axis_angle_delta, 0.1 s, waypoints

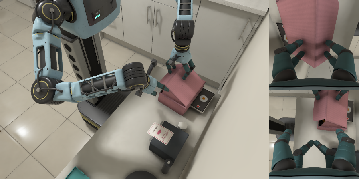R 470 -143 160, -2 54 -84, 100 3 0, 112, tips 19 -66 131, 19 64 132, -19 5 131, -19 -8 133. L 519 31 126, 11 -1 -99, -99 8 -11, 57, tips 18 37 131, 19 -37 131, -19 -36 131, -19 37 131. Base. Camera 686 -554 755, -36 49 -80, 82 57 -2

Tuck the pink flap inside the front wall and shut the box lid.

right position: 0.0 0.0 0.0; rotation: -0.10 -0.02 -0.99 0.2; index: 0.0 0.0 0.0; middle: 0.0 -0.3 -0.1; ring: 0.0 0.4 -0.2
left position: 0.4 -0.1 -0.1; rotation: 0.14 -0.99 -0.05 0.2; gripper: 4.8; thumb: 0.0 -0.5 0.0; index: 0.0 0.5 0.0; middle: 0.0 0.5 0.0; ring: 0.0 -0.6 0.0
base: 0.0 0.0 0.0
